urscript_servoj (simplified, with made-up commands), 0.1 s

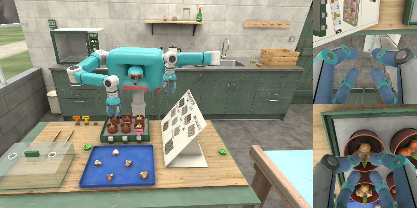R joints 78 28 -69 90 81 -91 22, 452 -56 121, 1 0 -100, 60 80 0, 23, tips 0 -17 123, 18 0 123, 0 19 124, -18 0 124. L joints 79 81 -59 134 -74 92 35, 321 276 247, 0 0 -100, 80 -60 0, 30, tips 0 22 123, 22 0 123, 0 -22 123, -22 0 124. Torso joints 537. Base. Camera 1412 316 692, -89 -10 -45, -12 99 2
right: servoj([1.3552, 0.4926, -1.2109, 1.5632, 1.4126, -1.5908, 0.3851])
right: rq_move(209)
right: set_thumb([0.000, -0.017, 0.123])
right: set_index([0.018, 0.000, 0.123])
right: set_middle([0.000, 0.019, 0.124])
right: set_ring([-0.018, 0.000, 0.124])
left: servoj([1.3708, 1.4096, -1.0302, 2.3328, -1.2856, 1.6078, 0.6074])
left: rq_move(193)
left: set_thumb([0.000, 0.022, 0.123])
left: set_index([0.022, 0.000, 0.123])
left: set_middle([0.000, -0.022, 0.123])
left: set_ring([-0.022, 0.000, 0.124])
set_torso([0.537])
set_base([0.000, 0.000, 0.0000])

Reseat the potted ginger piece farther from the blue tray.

right: servoj([1.3297, 0.4849, -1.2269, 1.5567, 1.3852, -1.5667, 0.3777])
right: rq_move(227)
right: set_thumb([0.000, -0.012, 0.123])
right: set_index([0.012, 0.000, 0.123])
right: set_middle([0.000, 0.013, 0.124])
right: set_ring([-0.012, 0.000, 0.124])
left: set_thumb([0.000, 0.023, 0.123])
set_base([0.000, 0.000, 0.0005])
